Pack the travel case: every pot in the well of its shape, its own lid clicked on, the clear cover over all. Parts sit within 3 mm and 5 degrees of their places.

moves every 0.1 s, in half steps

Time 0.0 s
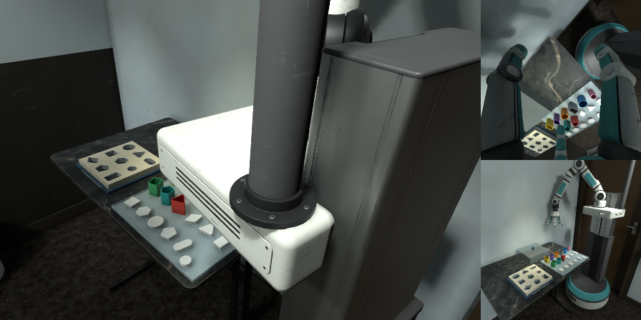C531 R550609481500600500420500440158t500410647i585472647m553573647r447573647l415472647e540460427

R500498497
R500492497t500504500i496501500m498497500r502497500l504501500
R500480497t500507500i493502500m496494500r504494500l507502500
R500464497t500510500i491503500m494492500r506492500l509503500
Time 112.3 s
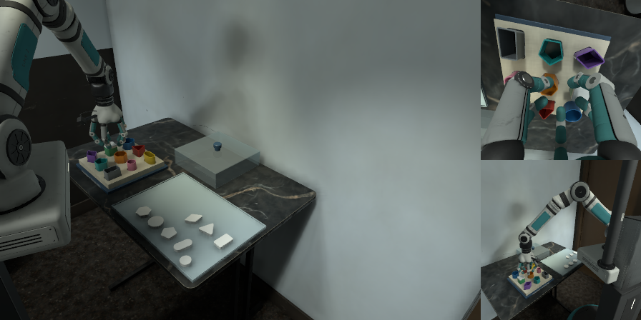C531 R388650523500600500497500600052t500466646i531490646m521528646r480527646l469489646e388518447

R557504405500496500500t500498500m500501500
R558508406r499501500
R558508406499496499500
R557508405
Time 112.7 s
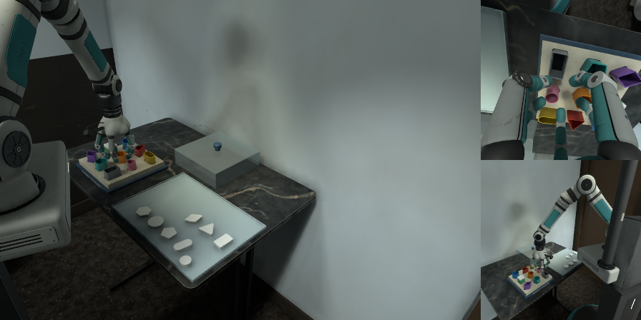C531 R400652503500600500494500600056t500464646i534489646m521530646r479529646l466489646e394509438

R557506405499496499500
R557508405
R557508405500498500500
R557508405500498500500
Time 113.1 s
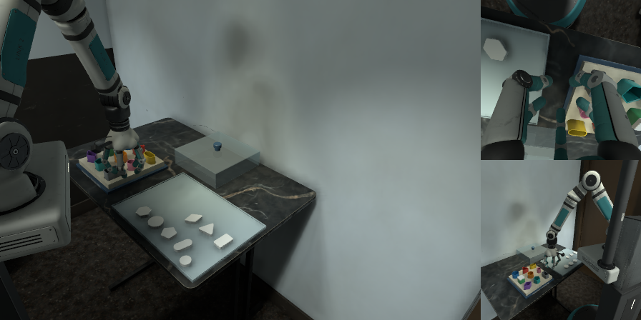C531 R413654483499600500492499600056t500464646i534489646m521530646r479529647l466488646e400504430

R557508407499496499500
R556508409499496499500
R554510410
R547516420499498499500
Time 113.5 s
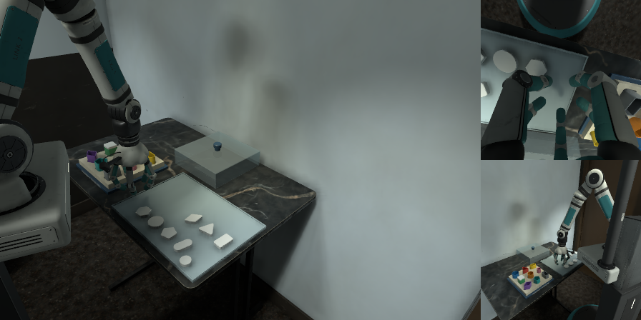C531 R425656463499600500489499599056t500464646i534489646m521529646r479529647l466488646e407501423

R540522433499498499500
R526528453
R517532472500498500500
R506526486
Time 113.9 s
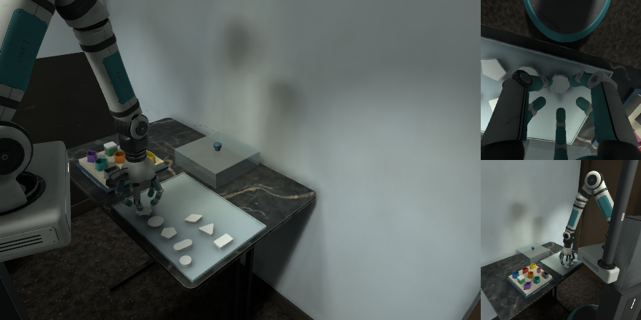C531 R431662453499600500488500599056t500464646i534489646m521529646r479529647l466488646e414503423

R503518494
R500508497
R499502499
hold
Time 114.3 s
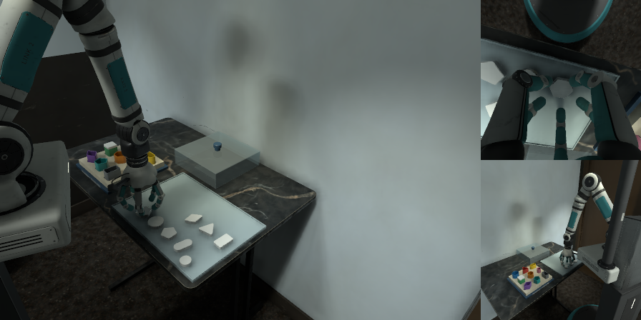C531 R432664452499600500488500599056t500464646i534489646m521529646r479529647l466488646e415505425

hold
hold
R500508497500500497500
R500518497
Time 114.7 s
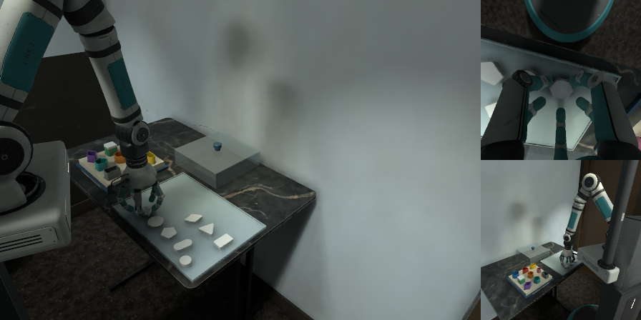C531 R432666452501600500488500599056t500464646i534489646m521529646r479529647l466488646e415505426

R499524499
R500526500t500501500i499500500m499499500r501499500l501501500
R500520497t500505500i496501500m498496500r503496500l504502500
R500512497m498496500
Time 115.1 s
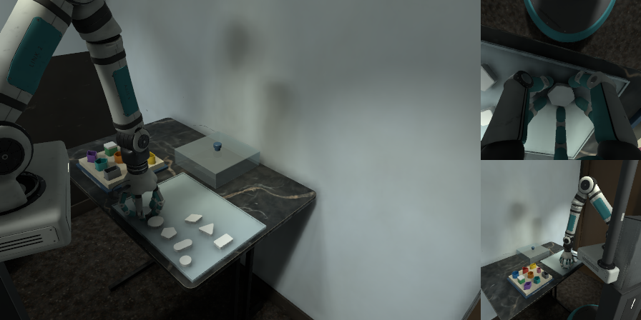C531 R432671453501600500488500599051t500467646i532490646m520527646r480527647l468490646e418509430

Rt500505500i496501500m497496500r503496500l504501500
Rt500505500i496501500m497497500r503496500l504501500
Rt500504500i496501500m497497500r503496500l504501500
R500500497t500505500i496502500m497496500r503496500l504501500
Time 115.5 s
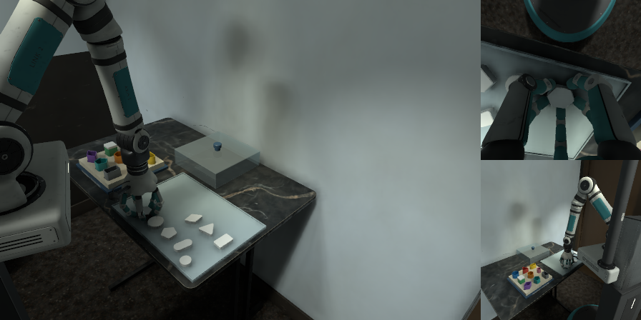C531 R432671452501600500488500599042t500472647i528491647m517524647r483523647l473491646e418510431

Rt500499500i501500500m501500500r500500499l504501500
Ri501500500m501500500l504502500
Rt500505498i494502498m496494498r504494498l504502498
R499496499t500510496i488504495m492489495r508489495l510503495
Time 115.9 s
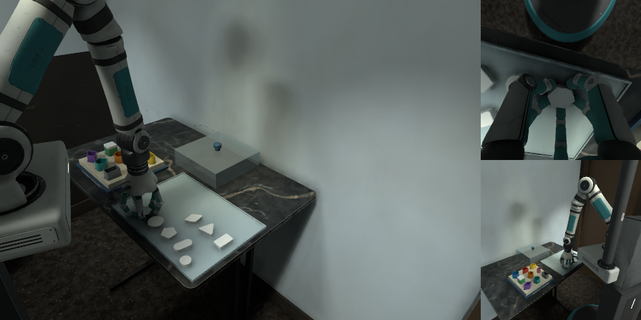C531 R432671452501600500488500599040t500473646i528491647m518524647r484522646l475492646e418510431

R496478501t500513495i483506493m489486493r510486493l514505493
R493458510
R481450531500502500500r510487493
R468454555t500509496i487504494m492487494r509489494l511504495
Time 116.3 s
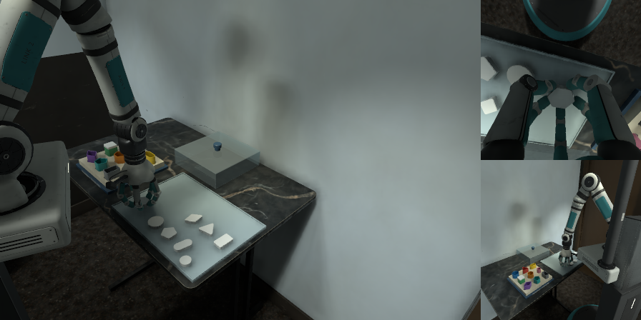C531 R429663457501600500489500599039t500474646i527491646m516524647r484522646l475492646e413505427

R457464578500502500500t500507497i490503495m494489495r508491495l509503496
R451470590
R447476594t500508496i488504494m493488494r509490494l510504495
R447478594501502501500t500510496i486505494m491487493r509488493l511504494
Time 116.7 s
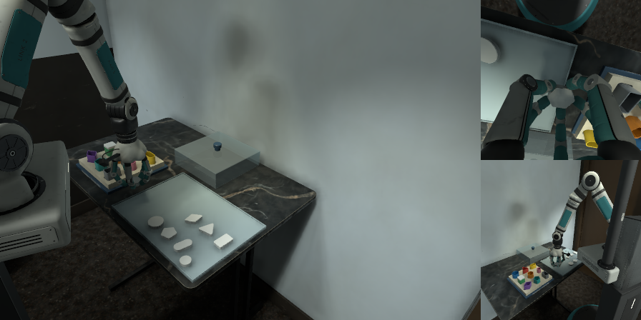C531 R418657477501600499489501599039t500474646i527491646m517523647r484522646l475492646e404505430

R447478594t500511496i485506494m490486493r510487493l513505494
R449476595i485506493
R447478594501502501500t500511495
R447478594
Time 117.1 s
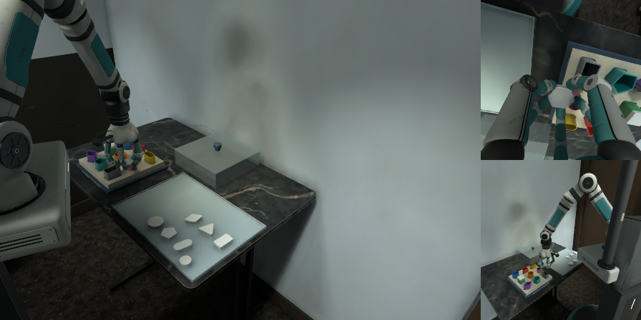C531 R407653497501600500491500600039t500474646i527491646m517524647r484522646l475492646e398508436

R449480592501502501500t500509496i487505494m492488494r509489494l510504495
R451480590t500507497i489504496m494489495r508491496l508503497
R456488580501502501500r508491495
R461498568m493489495
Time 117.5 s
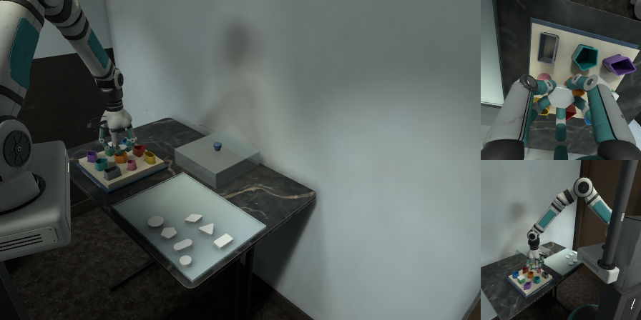C531 R397650516500600500492500600039t500473646i527491647m517523647r484522646l475492646e393514443

R472512548i489505495
R483522531
R492524514
R497518503
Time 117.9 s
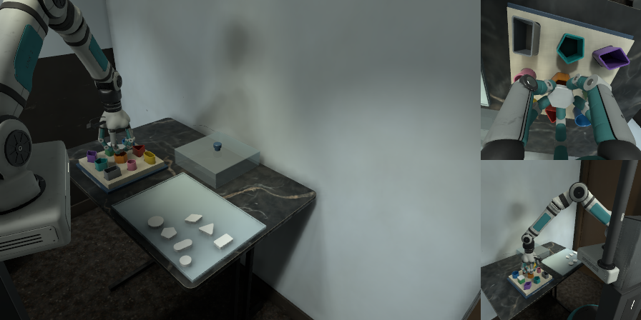C531 R394655522500600500492500600039t500473646i527491647m517523647r484522646l475492646e391520449

R500508497
hold
hold
hold
R500500497
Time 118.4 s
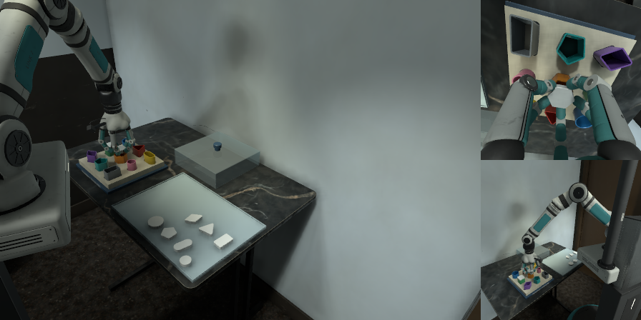C531 R394655522500600500492500600039t500473646i527491647m517523647r484522646l475492646e391520450

R500504497500498503500
R500506497
R500506497
R499508499501500501500
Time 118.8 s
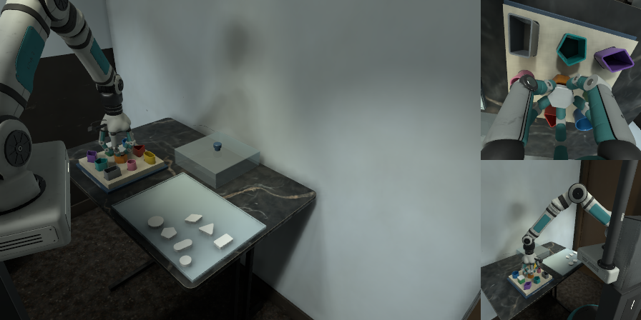C531 R394657522499600500492500600039t500473646i527491647m517523647r484522646l475492646e391521450

R499508499
R500508497
R500506497
R500506497
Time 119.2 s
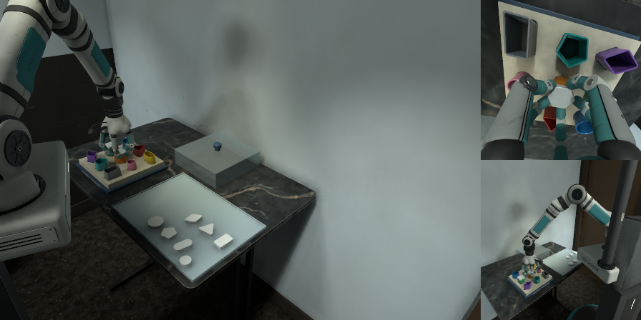C531 R394659522498600501492499600039t500474646i527491647m517523647r484522646l475492646e391522451

R499506499r508490495l507502497
R500510497t500509496i488506494m492488494r508489494l509503496
R500512497t500510495i486506493m491487493r509488493l510503495
R500514497t500511495i485507493m490486492r510487492l511504495
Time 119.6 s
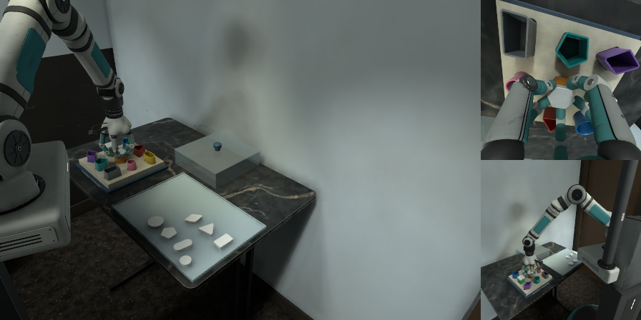C531 R394660522498600501492499600038t500474646i527491646m517523646r484521646l476492645e391523452

R500512497
Rm491486493
Rr510488493
hold
R500508497t500506498i492504497m495493497r505494497l505502498
R500502497t500501500i499500500m499500500r500499500l501500500
R500500497t500499500i501500500m500501500r500501500l499500500
R500500497
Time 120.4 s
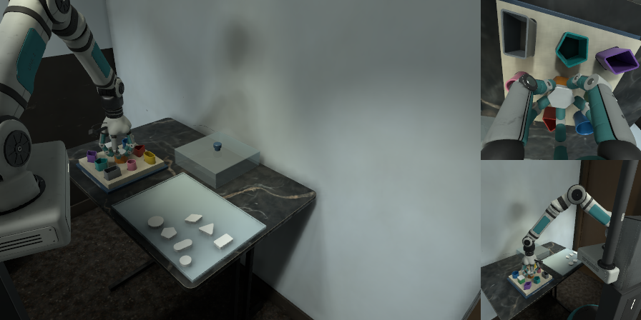C531 R394660522498600501492499600041t500472647i528490647m518524647r483522646l475491646e391523451

Rt500499500m500500499r500500499l499500500
Ri501500500m501501500r499501500
R500488497t500495500i505499500m503504500r497504500l495498500
R500466497499500499500t500493500i506498500m503504500r496505501l494498500
R506452489t500495500i504499500r497504501
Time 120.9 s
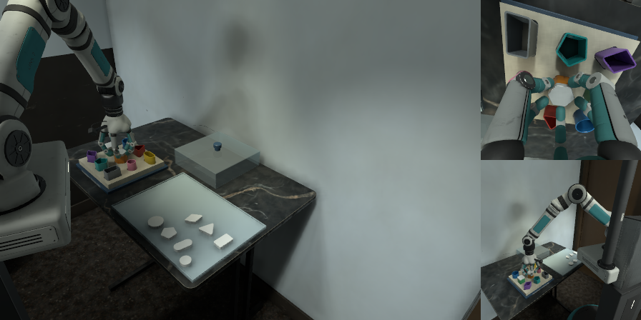C531 R394657522498600500492500600050t500467647i533489647m520528646r481526646l470490646e391521450

R514454472500500497500i501500500m500501500
R528468449t500499500m500501500r499502500l497500501
R542482429499500499500
R553496415
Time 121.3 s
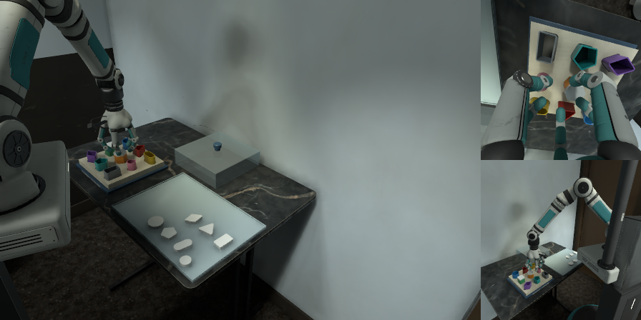C531 R399650513500600500492500600055t500465647i534489647m521529646r479528646l467489647e393513442

R556504409
R556506406
R556508406501500499500
R556508406
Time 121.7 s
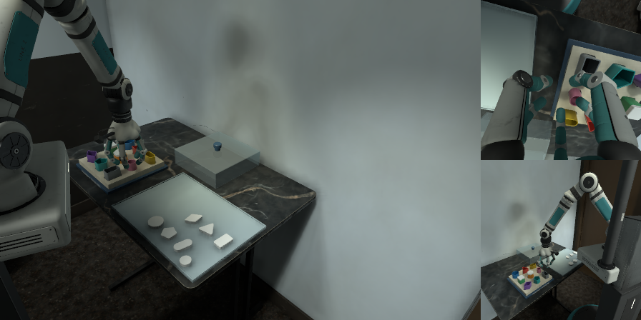C531 R411651493500600500492500600055t500465647i534489647m521529646r479529646l466489647e399506434

R556508406
R556508406
R556508406
R556506406
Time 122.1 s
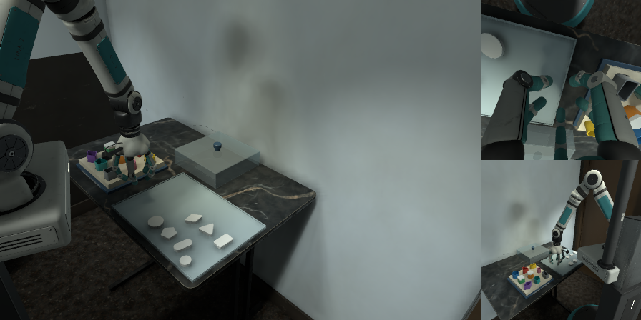C531 R424653473500600501492499600055t500465647i534489647m521529646r479529646l466489647e405502425

R556508406
R554508408
R553510409
R549512416
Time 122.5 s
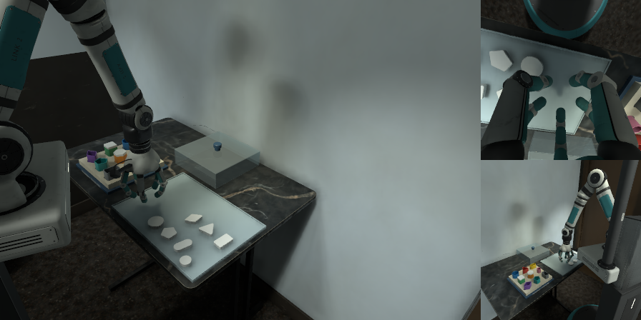C531 R435656454500600501491499600055t500465647i534489647m521529646r479529646l466489647e412500418

R542518426
R532526445
R521532464
R511530480
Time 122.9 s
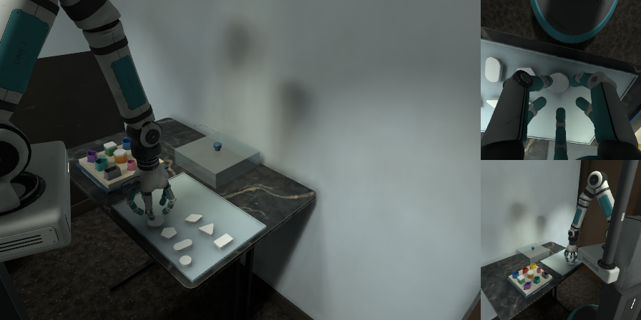C531 R443661442500600501491499600055t500465647i534489647m521529646r479529646l466489647e420502416

R503522491
R500512497
hold
R501500499
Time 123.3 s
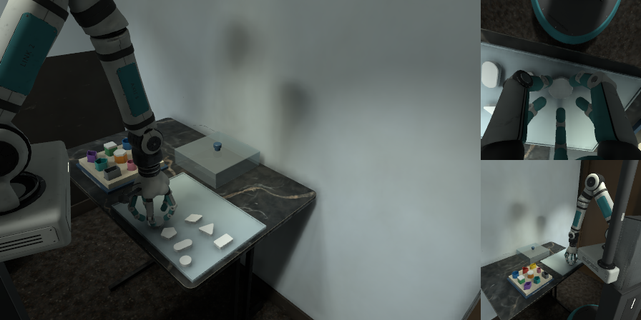C531 R443664441500600500492500600055t500465647i534489647m521529646r479529646l466489647e422504418

hold
R499500499
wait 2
R500506497
R500516497
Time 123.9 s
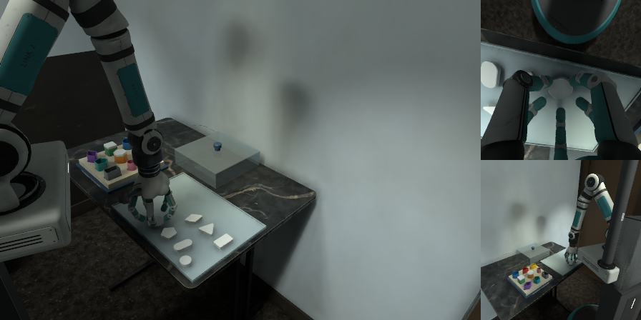C531 R443665441500600500492500600055t500465647i534489647m521529646r479529646l466489647e423505419

R500524497
R499526499t500502500i498500500m500499500r501499500l502500500
R499520499500500500500t500505500i495501500m498496500r503496500l505501500
R500512497t500505500
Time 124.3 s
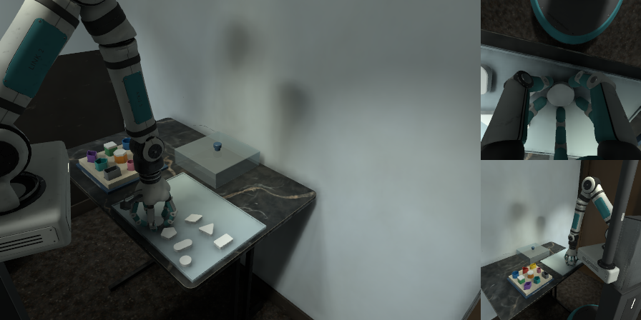C531 R443670441500600500492500600052t500467647i532489647m520528646r480528646l468490647e426509423

R500506497t500505500i495502500m497496500r503496500l505502500
Rt500505500i495502500m497496500r503496500l505502500
R499498499t500505500i498501500m497496500r501499500l501500500
Rt500502499i497501499m498498499r502498499l504501499
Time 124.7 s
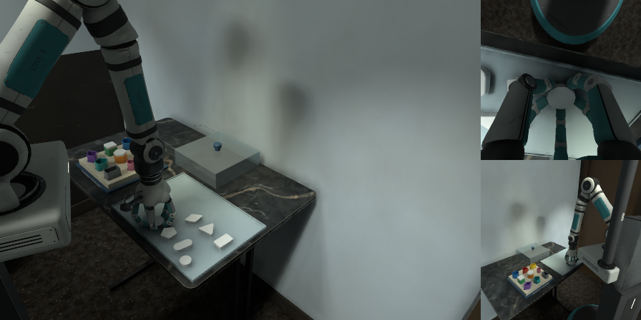C531 R443671441500600500492500600044t500471647i529491647m518525647r482525647l471491647e427509423

Rt500506497i491503496m495493496r506492496l510503496
R499496499t500510495i485505493m492488493r509487493l515505493
R497478500t500511495i484505493m491487493r510487493l516505492
R494460506i485505493
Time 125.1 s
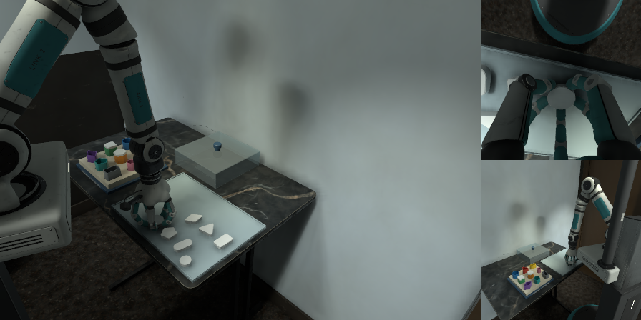C531 R443670441500600500492500600042t500472646i527491646m517524646r483524646l473491646e426508422

R485454527r509487494
R474460553l514505493
R465470575
R460478587
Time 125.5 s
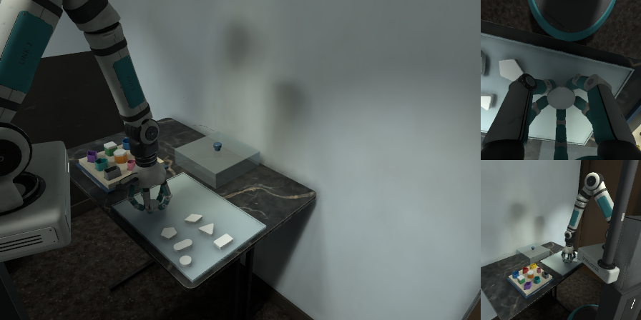C531 R438661452500600500492500600042t500472646i527491646m517524646r483524646l473491646e417504422

R457482592
R456484594
R454484592
R454484592
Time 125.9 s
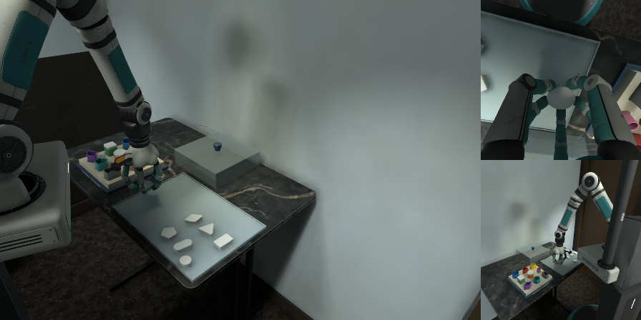C531 R429658472501600499492501600042t500472646i527491646m517524646r483524646l473491646e409505429

R456486594
R456486594
R456484594
R457484592
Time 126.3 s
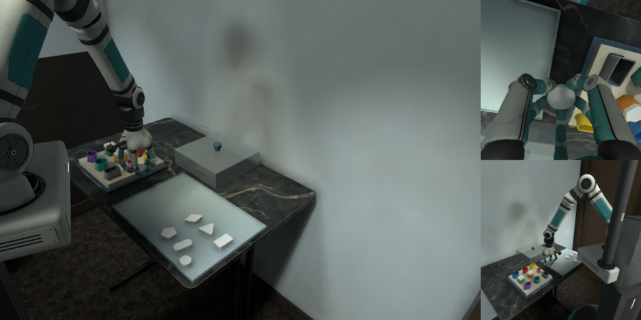C531 R419655493500600499492501600042t500472646i527491646m517524646r483524646l473491646e403509436

R457486592
R456486594
R456484594
R456484594i486506493r508487493l514506493
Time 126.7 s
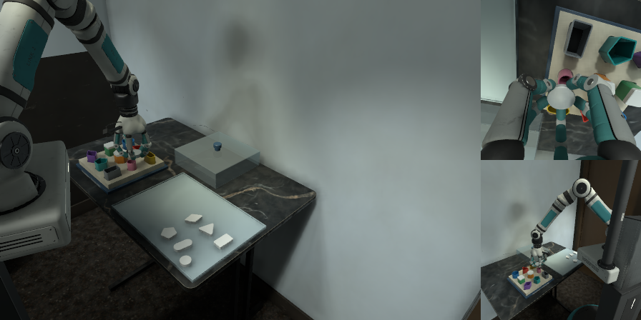C531 R410653513500600500492501600042t500472646i527491646m517524646r483524646l473491646e398515444

R456486591
R456486591
R457486590
R460488587
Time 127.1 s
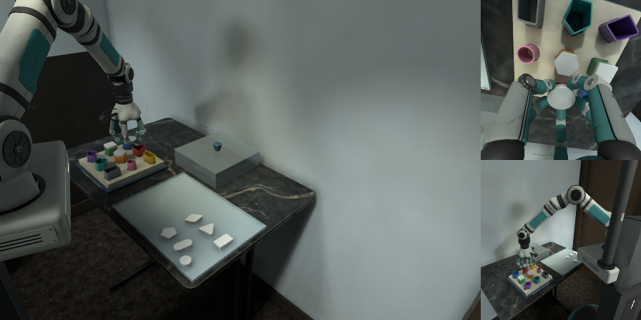C531 R401650533500600499492501600042t500472646i527491646m517524646r483524646l473491646e394525453

R463496575
R468506564
R478518545
R488526527
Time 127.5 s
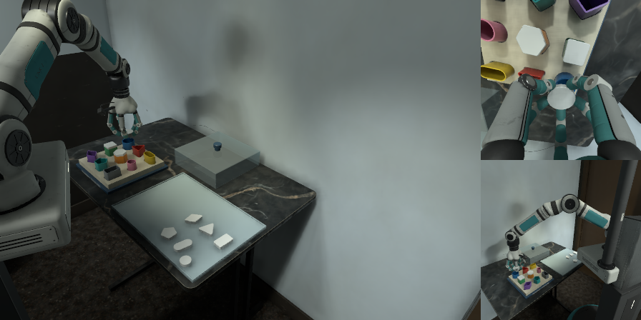C531 R394651548500600499492501600042t500472646i527491646m517524646r483524646l473491646e391536460

R494522509
R497514500
R500506497
R500502497
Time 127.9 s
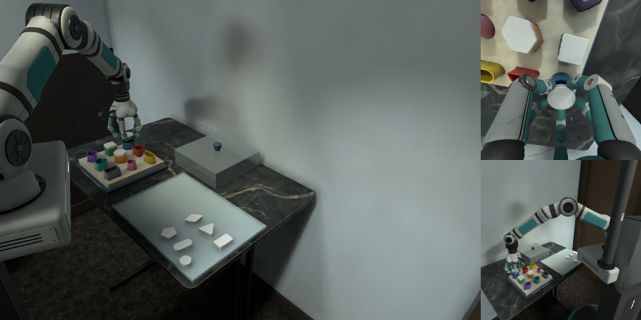C531 R393655549500600500492500600042t500472646i527491646m517524646r483524646l473491646e391539462

hold
hold
R500500497m493487494r508486494l514506494
R499502496500500503500
R499506496499500504500
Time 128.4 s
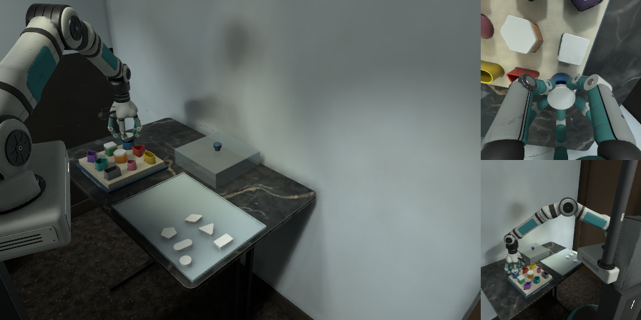C531 R393656549499600500492500600042t500472646i527491646m517524646r483524646l473491646e391539462

R500508497
R500508497
R500506497
R500506497
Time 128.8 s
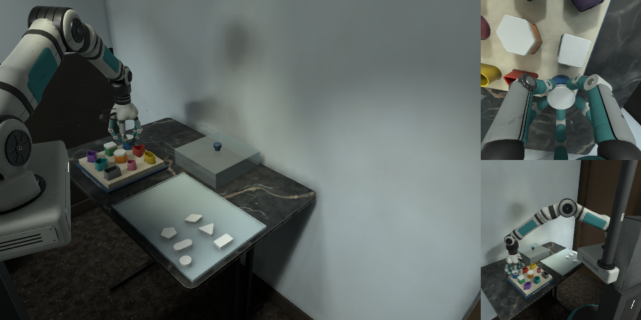C531 R393658549498600499492501600042t500472646i527491646m517524646r483524646l473491646e391541462

R500506497
R500508497
R499508499
R500510497
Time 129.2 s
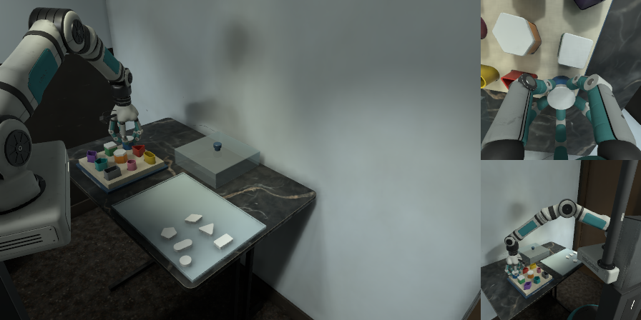C531 R393659549498600500492500600042t500472646i527491646m517524646r483524646l473491646e391542463

R500514497
R500514497
hold
R499514496
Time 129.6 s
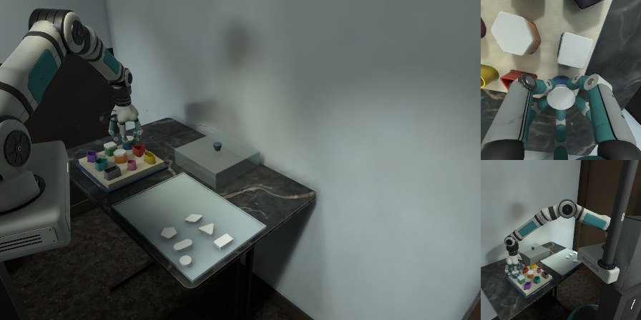C531 R393660549498600500492500600041t500472646i527491646m517524646r483523646l473491646e391542463

hold
hold
R500506497t500505498i493503497m496494497r504493497l507503497
R500500497t500501500i499500500m499500500r500500501l500500501
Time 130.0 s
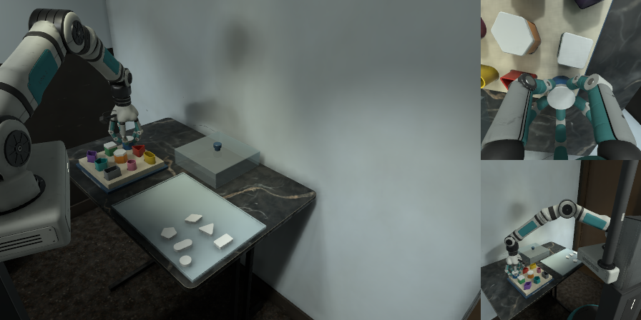C531 R393660549499600499492500600042t500472646i528491646m518524646r483524646l473491646e391542463

R500498497t500499500i501500500m500501500r500501500l499500500
Rr500501500
Rt500499499m501500499r500501499l499500499
R499496496i500500499m501500500r499501500l499500500
R499476496t500497500i503499500m502502500r498502500l497499500
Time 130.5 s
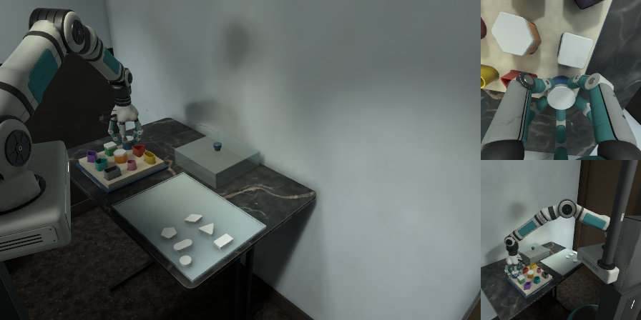C531 R393659549498600499492501600046t500470646i529490646m519526646r482526646l471490646e391542463

R503456494i503499500r498502500
R511450483501500499500
R524460464t500498500m501501500l498500500
R539474443t500498500i501500500r499501500l498500500
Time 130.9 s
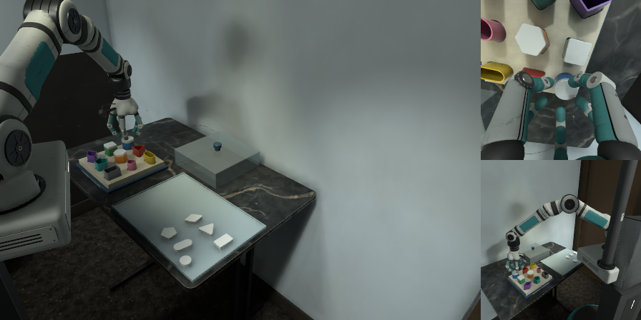C531 R396651546499600500492500600051t500467646i532489646m520527646r480527646l468489646e392534459

R554486424
R561496415500500497500i501500500
R563502413t500499500m500501500
R563506413
